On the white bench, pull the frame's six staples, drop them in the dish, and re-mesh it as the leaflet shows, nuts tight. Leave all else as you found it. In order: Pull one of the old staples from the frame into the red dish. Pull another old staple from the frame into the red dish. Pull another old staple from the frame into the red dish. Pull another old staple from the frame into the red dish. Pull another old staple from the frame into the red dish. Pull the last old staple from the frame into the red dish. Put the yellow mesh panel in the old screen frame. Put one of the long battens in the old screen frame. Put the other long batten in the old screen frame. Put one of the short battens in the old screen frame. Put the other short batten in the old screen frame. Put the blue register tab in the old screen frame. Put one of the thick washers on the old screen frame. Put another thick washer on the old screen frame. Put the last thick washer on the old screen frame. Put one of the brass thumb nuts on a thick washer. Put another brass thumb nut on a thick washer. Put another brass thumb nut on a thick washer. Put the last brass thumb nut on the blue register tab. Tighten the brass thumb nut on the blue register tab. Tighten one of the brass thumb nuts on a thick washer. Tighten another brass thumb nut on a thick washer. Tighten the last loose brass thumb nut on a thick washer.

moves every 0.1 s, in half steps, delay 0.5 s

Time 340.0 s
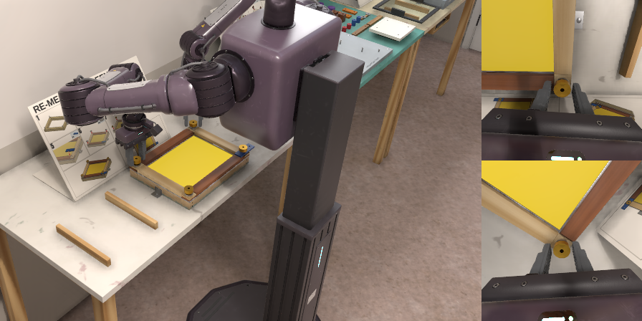C537 R478767647500600500400500494035e529650674 L438767594500600500435500424035e422674526

R503498497500566500500 L503498500500568500500
R503498497500596500500 L501498499500596500500e497480511
R503498497500606500500 L501498499500604500500
R503498497500606500500 L501498499500604500500
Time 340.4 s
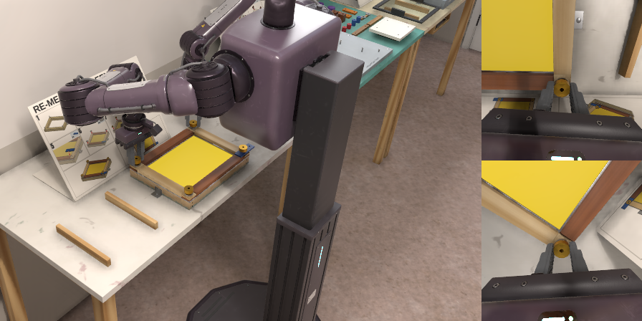C537 R478767647500600500400500494025e529650674 L438767593500600500435500424025e422674526

R501498499500606500500 L501498499500604500500e497476514
R501498499500606500500 L500498497500604500500
R501498499500606500500 L500498497500604500500
R501498499500606500500 L499498499500604500500e500474517
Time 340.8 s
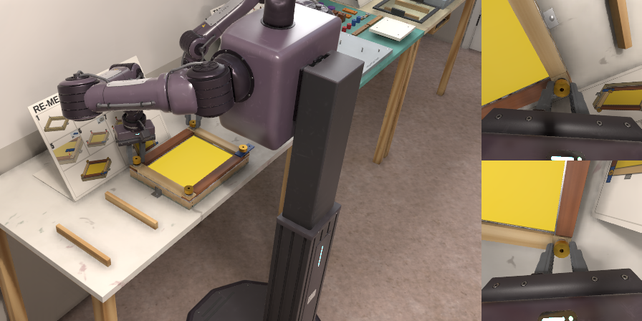C537 R478767647500600500416500555025e532655676 L438768594500600500402500479025e421670527

R501498499500604500500 L499498499500604500500
R501498499500604500500 L497498500500604500500
R501498499500604500500 L497498500500604500500
R501498499500606500500e504516499 L497498500501606501500e500472520
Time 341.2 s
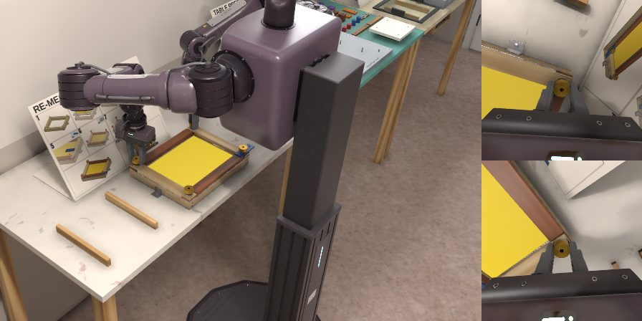C537 R478767647500600500482500598025e535661677 L438768593500600500417500556025e421666529

R501498499500604500500 L496498501501604501500
R501498499500604500500 L496498501501604501500
R501498499500606500500 L496498501501604501500
R501498499500604500500 L497498503501604501500e503488511
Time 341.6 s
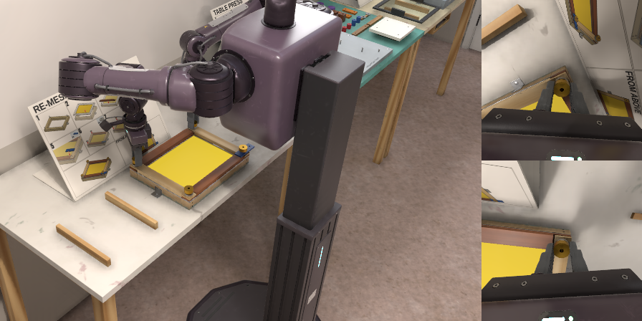C537 R478767647500600500559500581025e537666677 L439768593501600500483500598025e421660532

R503498500500604500500e504512499 L497498503501604501500e501498504
R503498500500604500500 L497498503501604501500e501502504
R503496500500604500500e499502499 L499498504503604500500e501504499
R503496500500604500500e496500499 L499498504503604500500
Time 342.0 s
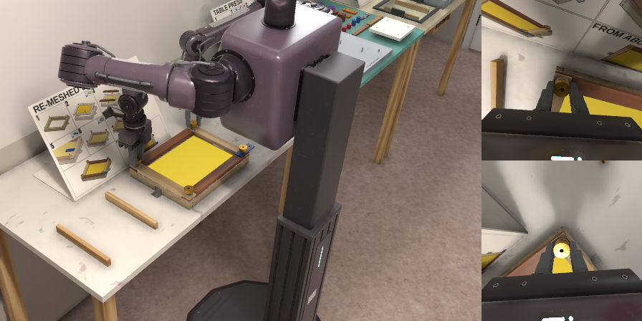C537 R478767647500600500599500513025e539670677 L438768593501600499559500581025e421654536

R503496500500606500500e499504499 L499498504503604500500e501500501
R503496500500606500500e494494500 L500498506503604500500e500506500
R503496500500604500500 L500498506501604499500e499506499
R503496500500604500500e496500499 L501498504501606499500e499506501
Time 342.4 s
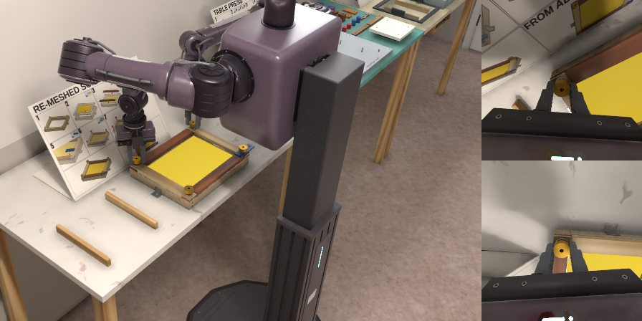C537 R478768647500600500578500438025e540673677 L438768593500600499599500513025e421654536

R504496499500604500500e494494500 L501498504501606501500e500504503
R504496499500604500500 L501498504501604501500
R503496497500604500500 L503498503501604499500
R503496497500580500500 L503498503501580499500
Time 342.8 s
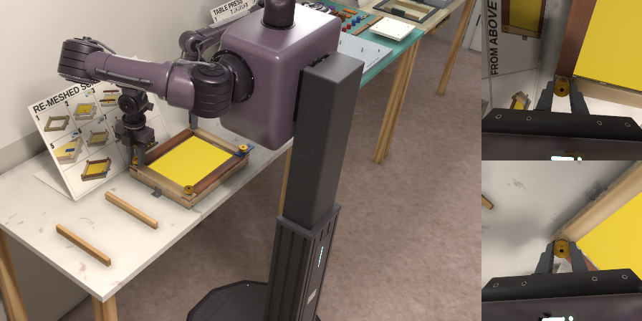C537 R478768647500600500509500400025e540673677 L438768593500600499578500437025e421654536

R503496497500538500500 L503496503500538500500
hold
hold
R503496497500498500510 L504496501500498500510
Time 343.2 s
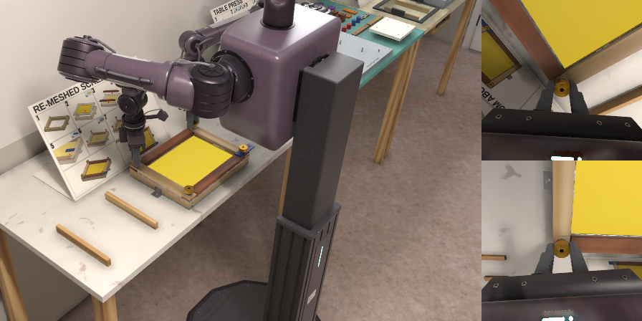C537 R478768647500600500434500425025e541674677 L438768593500600500508500400025e422651537

hold
hold
hold
hold
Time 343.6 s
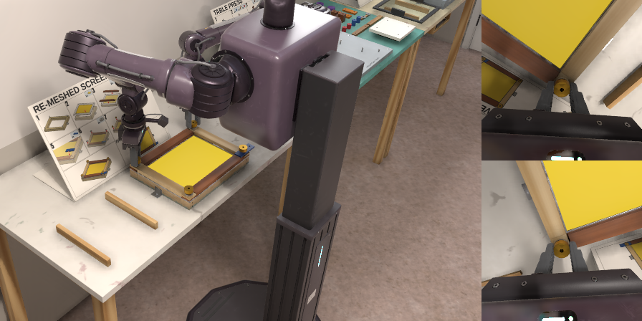C537 R478768647500600500422500437025e541675676 L438768593500600500491500400025e422650538

L501500499
R500500500500492500500 L499500499500492500500
R500500500500456500500e493486501 L500500497500456500500
R501498499500416500500 L501500499501416501500
R501498496500398500500 L501498499501398501500
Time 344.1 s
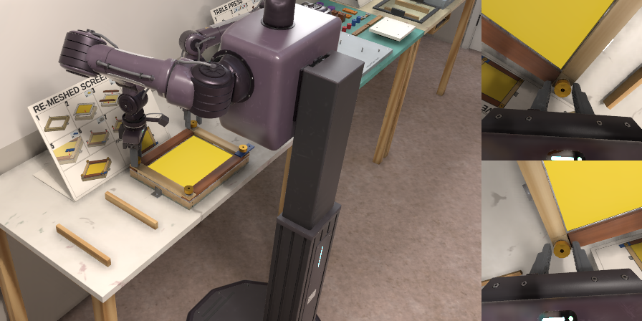C537 R478767647500600500423500437035e541675676 L438767593500600500492500400035e422650538

R501498496500396500500 L503498497500396500500
R501498499500396500500e490480502 L501498499500394500500
R501498499500396500500 L501500499500394500500
R501498499501394501500 L500500497500396500500
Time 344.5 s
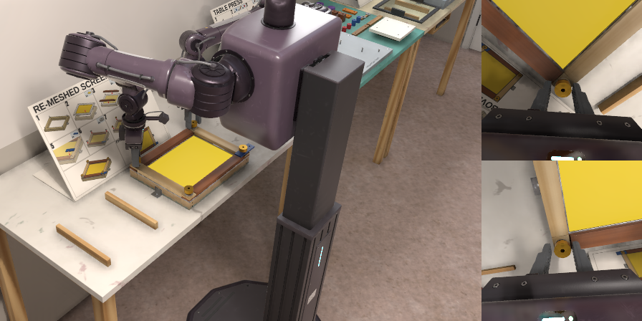C537 R478767647500600500448500415035e540673677 L438768594500600500525500403035e422653537

R501498499500394500500e489480500 L500498497501396501500
R503498500500396500500 L501498499501396501500
R501498499500396500500 L503500497500396500500
R501500499500396500500e486478497 L501500499500396500500e501520496
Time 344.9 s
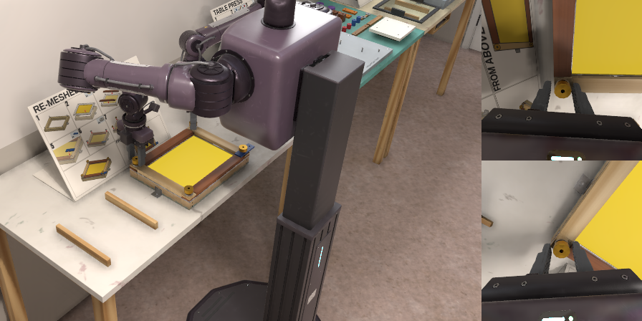C537 R478767647500600500526500403035e538669677 L438768594500600500588500452035e421659533

R500498500500396500500 L501498499500394500500
R501498499500396500500 L501498499500394500500
R501498499501396501500e489480497 L501498499500396500500
R503498497500396500500 L501498499500396500500
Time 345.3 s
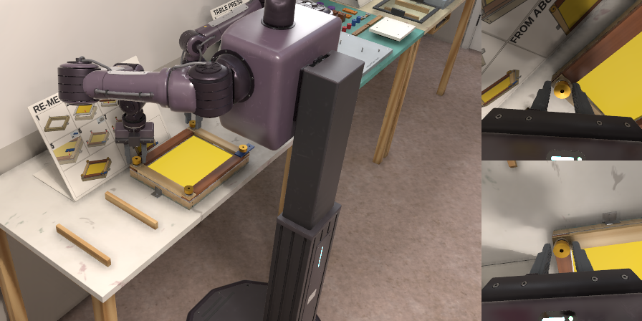C537 R478767647500600500588500452035e537665677 L438768593500600500595500530035e421665530

R501498499500396500500e483474495 L501500499500396500500
R501498499499396501500 L501500499500396500500e501504504
R501498499500396500500 L501498499500396500500e500496506
R501498499500394500500e493496496 L503498500500396500500e500496506
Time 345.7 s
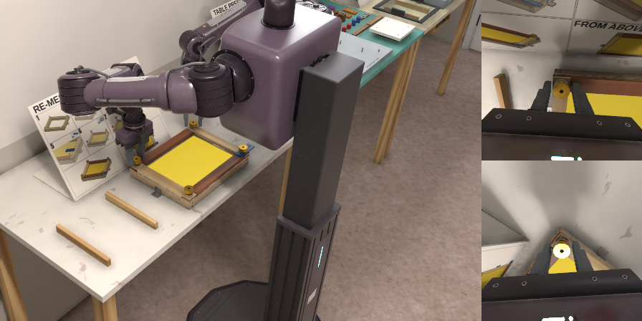C537 R478767647500600500595500530035e534660677 L438767593500600500544500590035e421670527

R501498499500394500500 L503500497500394500500e500500503
R503500500500396500500e500504500 L501498499500394500500e501504504
R501498499500396500500 L501498499500396500500e500498506
R503500500500396500500e499504501 L501498499500396500500
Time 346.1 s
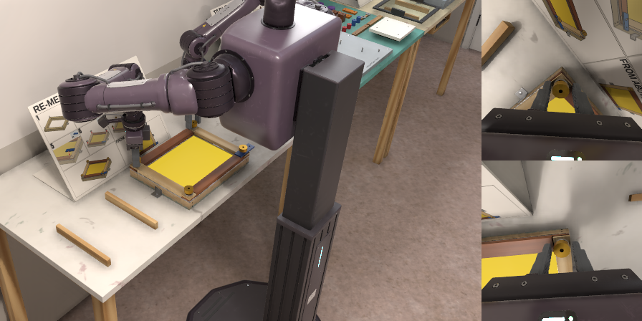C537 R478767647500600500544500590035e531654676 L438767594500600500466500594035e421672527

R501498499500396500500 L501498499500394500500e501502504
R503500497500396500500e500504500 L501500499500394500500e501502507
R501498499500394500500 L501498499500396500500e501506504
R501498499500396500500e499502499 L501498499500396500500e500498503
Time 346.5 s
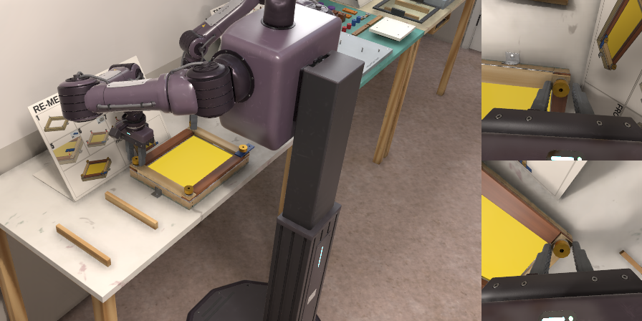C537 R478767647500600500465500594035e531654675 L438768593500600500408500540035e421672527

R501498499500404500500 L503500497500402500500
R503500500500440500500 L501498499500440500500
hold
R501498499500498500500 L501498499500498500500
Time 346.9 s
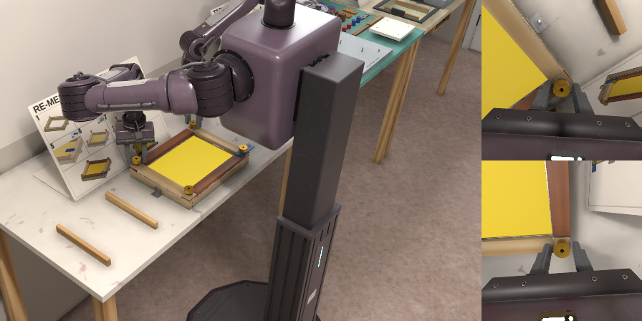C537 R478767647500600500408500539035e531654675 L438767594500600500408500461035e421672527

R501498499500500500465 L501498499500500500465
hold
hold
hold
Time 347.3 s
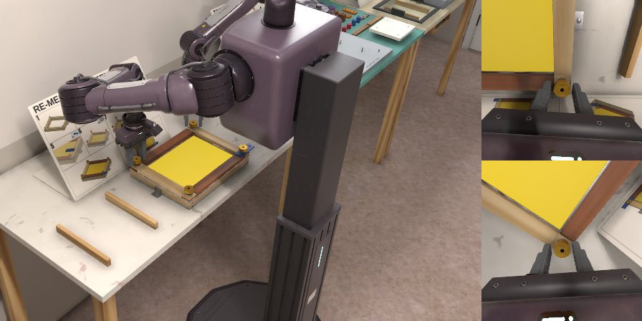C537 R478767647500600500400500494035e530653675 L438768593500600500436500423035e422673526

hold
hold
R503498497500508500500 L503500500500508500500
R503498497500544500500 L503500500500544500500
R501498499500584500500 L503498500500584500500e497482511
